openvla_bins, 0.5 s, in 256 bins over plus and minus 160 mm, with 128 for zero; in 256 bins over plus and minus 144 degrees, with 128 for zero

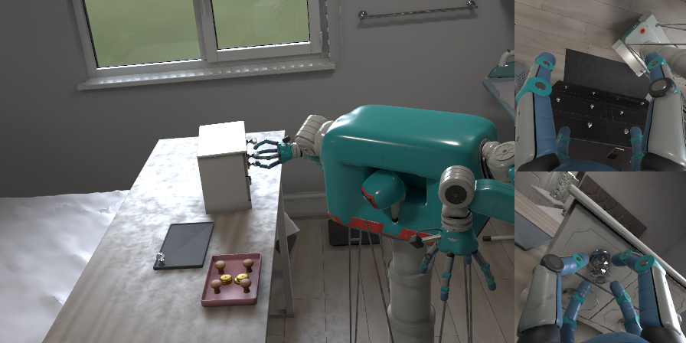R 2 -59 2297, -99 12 -3, -6 -27 96, 42, tips 0 -28 123, 27 0 123, 0 27 123, -28 0 123. L 423 224 1331, 13 91 40, -81 -14 57, 126, tips 0 73 123, 73 0 123, 0 -73 123, -73 0 123. Base. Camera 1065, -11 -91 -41

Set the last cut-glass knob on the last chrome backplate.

156 125 129 128 128 128 94 128 128 128 129 128 127 128 129 128 128 128 128 128 128 128 128 128 128 255 128 128 128 128 128 128 128 128 128 128 128 128 128 128 128
